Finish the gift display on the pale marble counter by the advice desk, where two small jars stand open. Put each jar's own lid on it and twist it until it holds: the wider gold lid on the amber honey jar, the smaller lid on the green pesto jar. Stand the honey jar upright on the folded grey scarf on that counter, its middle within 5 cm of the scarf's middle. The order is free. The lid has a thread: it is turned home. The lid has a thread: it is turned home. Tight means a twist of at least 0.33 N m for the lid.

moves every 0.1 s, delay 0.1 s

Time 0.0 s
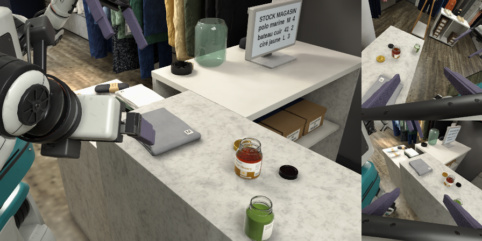C530 R474570362511564576599497488128e435577264 L469561455543565438454456422128e394572519

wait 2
L501501500
L503502501499499500500
L506503502499498501500e501503500
L508504503499498501500e505504499
L510505503499498501500e505506499
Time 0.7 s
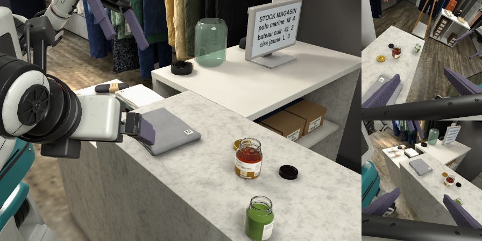C530 R474570362512564576599497488128e435577264 L471562455544565438456455422128e395573519

L511507503498497501500e504507498
L513509503498496501500e505508498
L516510503498496502500e508508498
L517512503498496502500e507507498
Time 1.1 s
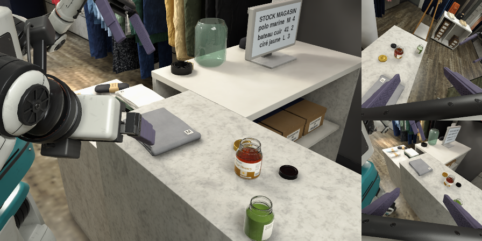C530 R474570362512564576599497488128e435577264 L476566457546564438461452421128e397577518

L518513503499496502500e507509498
L519515502499495502500e512510496
L521516500499495502500e512511496
L522518498499496502500e513510496
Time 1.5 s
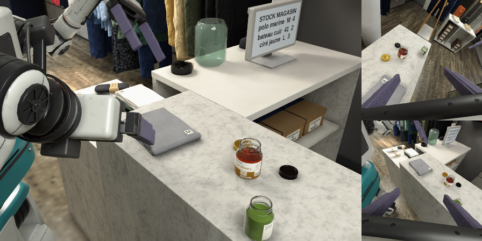C530 R474570362512564576599497488128e435577264 L484572458547564440468449420128e402581517

L523519497499496503500e513510496
L523521496500496503500e515510495
L523522494501497502500e517510494
L523522492502497502500e518509494
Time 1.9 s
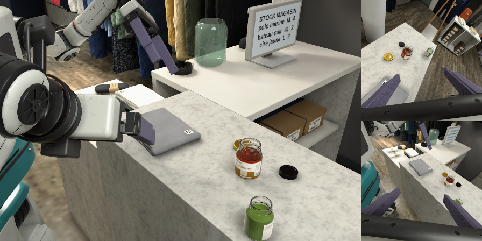C530 R474570362512564576599497488128e435577264 L495581456548566442474447419128e409584515

L523522490502497502500e519507493
L523522488503498502500e519506493
L522522487504499501500e520505493
L521522486505499501500e520504493
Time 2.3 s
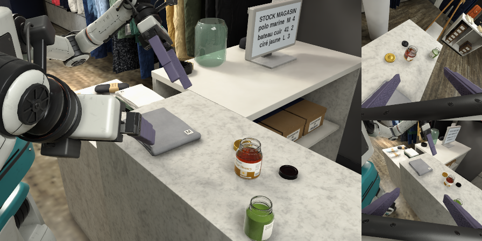C530 R474570362512564576599497488128e435577264 L505591452547570446478450416128e418587512

L521522486506499500500e521502492
L520521486507500500500e520501493
L519520485507500499500e520499493
L518518486507500499500e519497493
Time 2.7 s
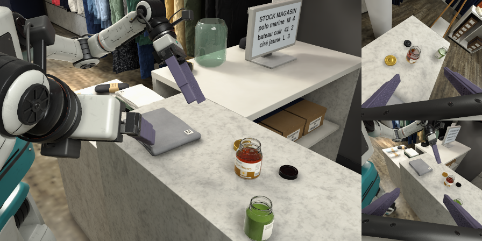C530 R474570362512564576599497488128e435577264 L514600446546575453479458412128e428587509

L517517488508500498500e518496493
L516515489509501498500e518494494
L515514490509501498500e518493494
L514512492508501497500e515493495
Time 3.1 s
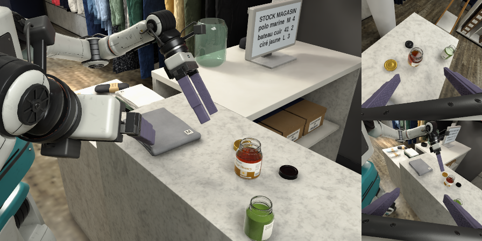C530 R474570362512564576599497488128e435577264 L522608440548580463478471407128e436584506

L513511493508501496500e513493495
L513509494508501496500e513492495
L512507496508501497500e512491496
L510506498508501497500e511492496
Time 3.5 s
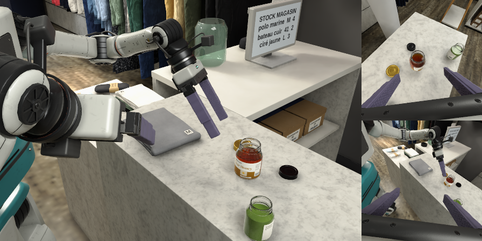C530 R474570362512564576599497488128e435577264 L528612437551582473475484405128e442581504

L509505498507501497500e509493497
L508504499506501497500e508492497
L507503499505500497500e506495497
L506502500504500498500e505496498
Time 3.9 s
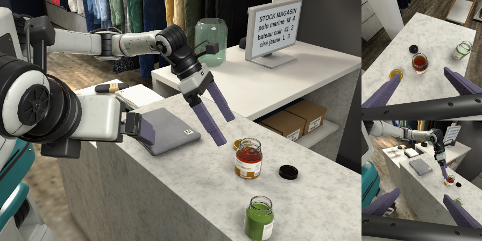C530 R474570362511564576599497488128e435577264 L532614437554582481473495404128e446578502

L504502500503501499500e503497499
L503501500502500499500e502497500
L501501500501500499500
hold
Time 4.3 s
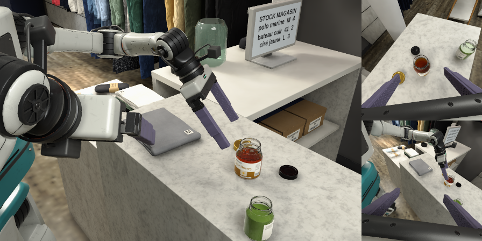C530 R474570362511564576599497488128e435577264 L534615437556582484473500404128e447577502

hold
R509510508500500500476 L508511497500500500473
R520521516500501500500 L517523494
R530530523501504500500 L523534492
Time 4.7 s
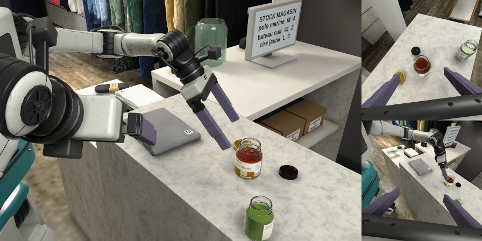C530 R476573365512564576599497488128e438579267 L536618436556581484473500404128e449579500

R534534526502508499500 L525537492
R534536528503512498500 L523534493
R533535528504513497500 L520528494
R527529525504511498500 L515523495
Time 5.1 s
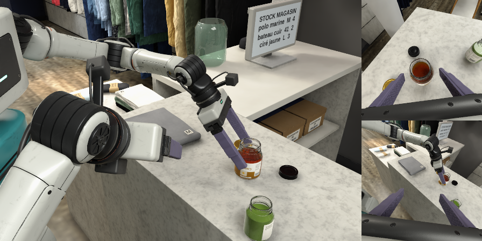C530 R491588377522561576597496475104e440588274 L547633433556582484473500404101e453585492

R520521519503509498500 L510517496
R510511510 L506508499
hold
R500500500
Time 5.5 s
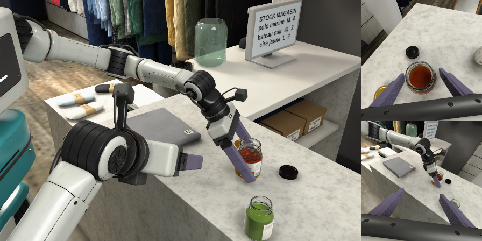C530 R498596384531558575594495465104e440592277 L551640432556582484473500404101e454587489

hold
L500500500500500500460
L500500500500500500460
L500500500500500500460
L500500500500500500460
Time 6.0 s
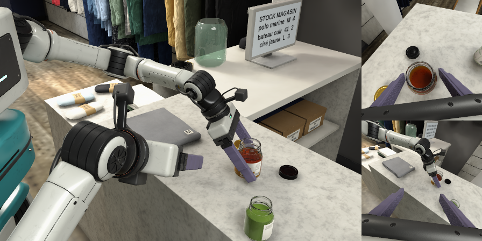C530 R498596384531558575594495465104e440593278 L551639432556581484473500404076e454587489

L500500500500500500460
L500500500500500500490
R501501501 L500498500500500500490
R506504506501502500500 L500487499500502500490
R510507512502504500500 L499475495500506500500
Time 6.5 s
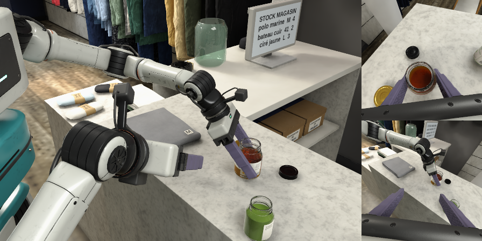C530 R498596384532558575593495465104e441593279 L550639432555582484472500404069e455586490

R513511516503505500500 L494466482500518500500
R516514519503506499500 L485468472500530500500
R517516520503507498500 L472484478499535500500
R516517519503507498500 L462504489499534500500
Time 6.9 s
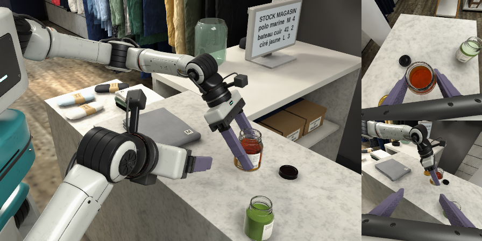C530 R505601392538554575590496457104e442598286 L546627423547582467443500418070e455581493

R515518518504506499500 L469517497499528499500
R515520517504506499500 L482522500500521500500
R515521516504506499500 L492520500500513500500
R514521516504506498500 L496514500500506500500
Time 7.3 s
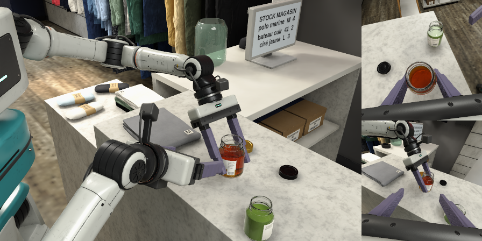C530 R512610400546550574586498449104e441605293 L535635422531581451416500446070e451584496

R512522516504506498500 L498510501
R512521515504506499500 L500508501
R510517512504505499500 L500504500
R507513508503504499500
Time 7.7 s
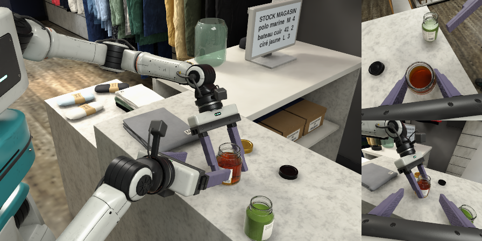C530 R517619407553544572581500441104e438612301 L534639422530581450414500448070e450585495

R504507504
hold
hold
hold
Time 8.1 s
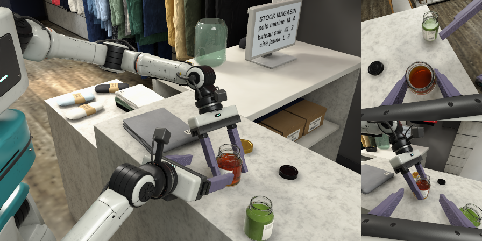C530 R519622409555543572579500439104e437613303 L534639422530581450414500448070e450585495

hold
R499500500500500500493 L500500500500500500533
hold
hold
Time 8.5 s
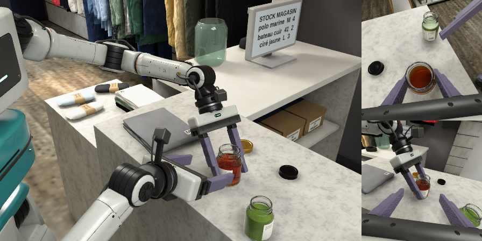C530 R519622409555543572579500439104e437613303 L534639422530581450414500448070e450585495

hold
hold
hold
L499498502
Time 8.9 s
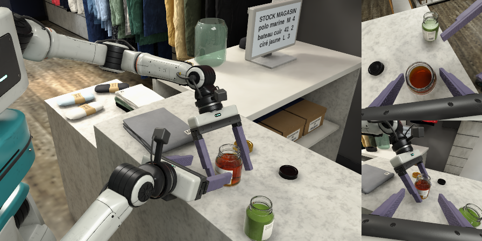C530 R518622409555543572579500439097e437613303 L534639422530581450414500448103e450585495

L495487508
L492473515
L489462521501498502500
L490456524501493506500
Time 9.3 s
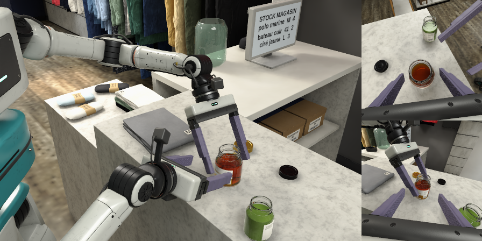C530 R518622409555543572579500439097e437613303 L531629428530582451415499447103e447580500

L501459524503483515500
L514466521506473522500
R501500499 L526476518508469523500
R502501501 L531486519509469520500
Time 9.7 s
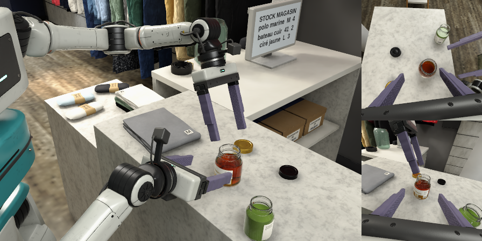C530 R518622409555543572579500439097e437613303 L536614437520592466442483420103e458571494

R508508509 L527498528510468518500
R515516519 L520510538511465517500
R521522528 L514521542513464514500
R525524533 L511527540514466512500
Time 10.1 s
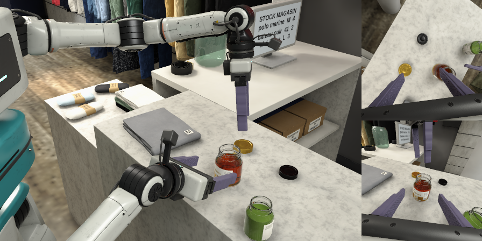C530 R525628416555543572579500439097e440613311 L545617452506599488494488401103e469564480

R526523533 L508526531511475508500
R524520530 L507522521507486503500
R519514523 L504514511
R514509517 L501506503501499500500
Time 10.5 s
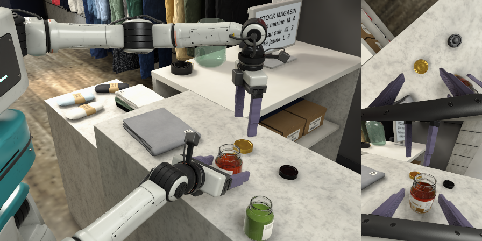C530 R535637430555543572580500439097e446609326 L547626462500600499519499402103e473563472

R508505509 L500501500501500500500
hold
hold
hold
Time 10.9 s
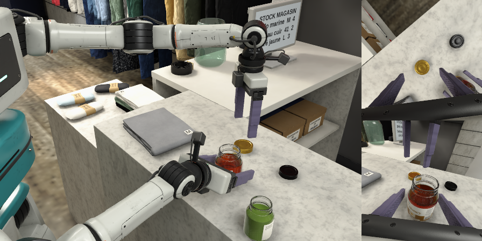C530 R536638432555543572579500439097e448607329 L547626462500600500519500402103e473563472

R500501499500500500460 L501512500500500500477
R501501499500500500460 L502524499
R501501500500500500460 L502528499
R500500500500500500460 L501526500
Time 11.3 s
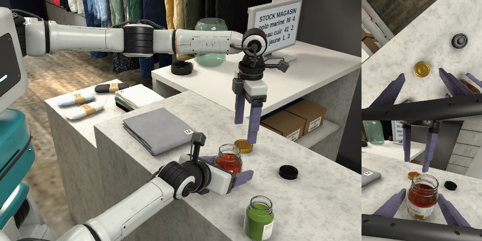C530 R537639432555543572579500439070e448607329 L548634462500600500520500402080e473566469

R500500500500500500460 L501521500
R500500500500500500490 L500517500
R500500500500500500490 L500513500
R500500500500500500490 L500510500
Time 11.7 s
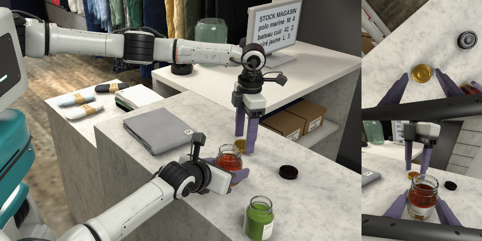C530 R537639432555543572579500439068e448607329 L548642462500600500519500402080e473569467

L500506500
hold
hold
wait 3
L500500500500500500460
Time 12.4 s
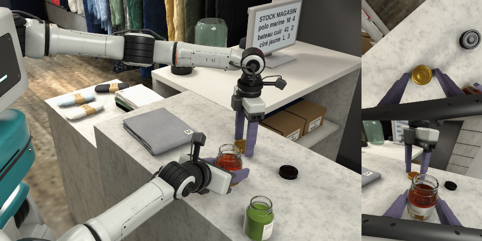C530 R537639432555543572579500439068e448607329 L548644462500600500519500402080e473570467

L500500500500500500460
L500500500500500500460
hold
L500500500500500500460
L500500500500500500490
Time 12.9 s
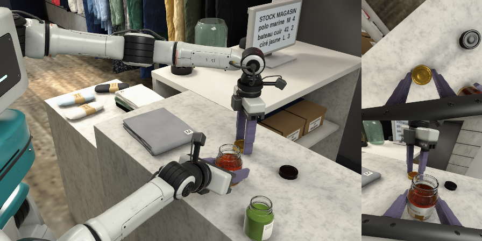C530 R537639432555543572579500439068e448607329 L548644462500600500519500402058e473570467

L500494499500499500490
L500483497500496500490
L499469494500486500500
L497458490500473500500
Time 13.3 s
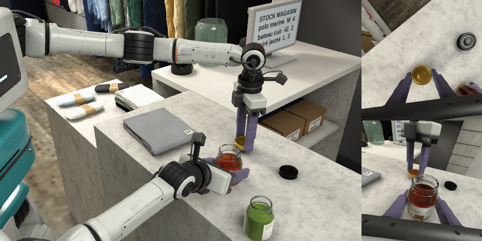C530 R537639432555543572579500439068e448607329 L548636461500600500529500404058e473567469

L495453482500464500500
L493456471500461501500
L491466460500460501500
L489479452500460500500
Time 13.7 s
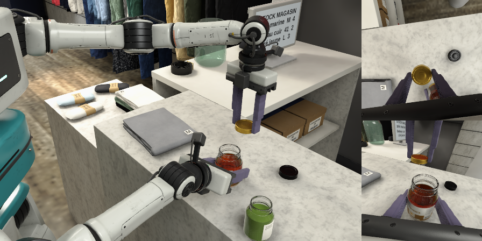C530 R537639432555543572579500439068e448607329 L545618448500600500577500436058e474562469

L487489448500459500500
L486495446499459501500
L486498450499463501500
L489499460499470500500
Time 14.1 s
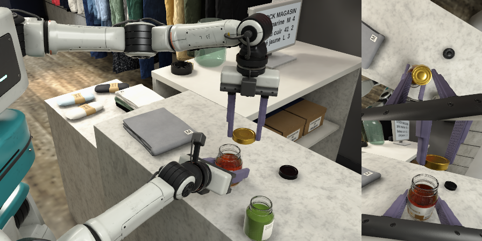C530 R537639432555542572579500439068e448607329 L540614425500600500600500490058e476563462

L493500475499481500500
L497500490500492501500
hold
hold
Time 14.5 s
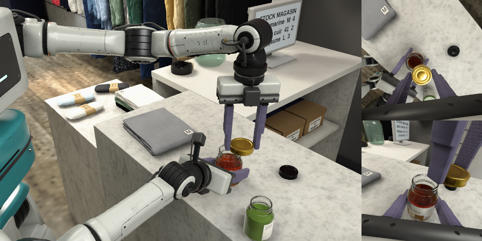C530 R537639432555542572579500439068e448607329 L538614419499600500600501508058e477564458

hold
L495501507500500499500
L490502513
L488503515
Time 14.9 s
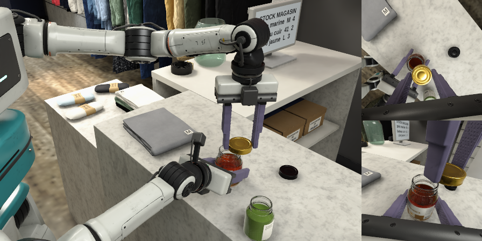C530 R537639432555543572579500439068e448607329 L536614422501600500600499508058e475565463

L489504513e494501520
L493506509
L496507505
L498508502
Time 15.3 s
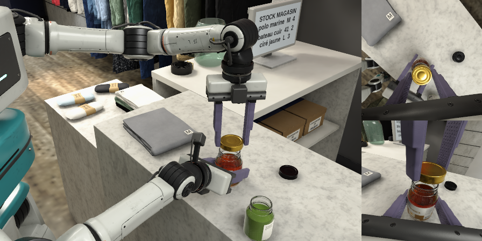C530 R537639432555543572579500439068e448607329 L532617426500600500600500508058e473567469

L500507500
L500507500
L500507500
L500507500
